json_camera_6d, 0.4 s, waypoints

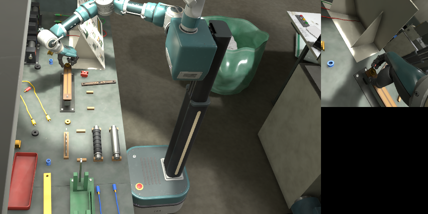R -467 -217 1896, -18 67 72, 77 -35 52, 33, tips 15 23 125, 24 71 125, 6 71 125, -10 40 66, -21 39 60. Base. Camera 1389, 18 -68 -72
{"arm": {"position": [-0.467, -0.217, 1.896], "rotation": [-0.607, -0.651, 0.456, 0.774, -0.354, 0.525], "gripper": 0.033, "thumb": [0.015, 0.023, 0.125], "index": [0.024, 0.071, 0.125], "middle": [0.006, 0.071, 0.125], "ring": [-0.010, 0.040, 0.066], "little": [-0.021, 0.039, 0.060]}, "base": [0.000, 0.000, 0.000]}

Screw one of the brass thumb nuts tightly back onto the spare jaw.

{"arm": {"position": [-0.466, -0.217, 1.896], "rotation": [-0.607, -0.651, 0.456, 0.774, -0.354, 0.524], "gripper": 0.019, "thumb": [0.015, 0.031, 0.125], "index": [0.024, 0.063, 0.125], "middle": [0.006, 0.064, 0.125], "ring": [-0.010, 0.040, 0.066], "little": [-0.021, 0.039, 0.059]}, "base": [0.000, 0.000, 0.000]}
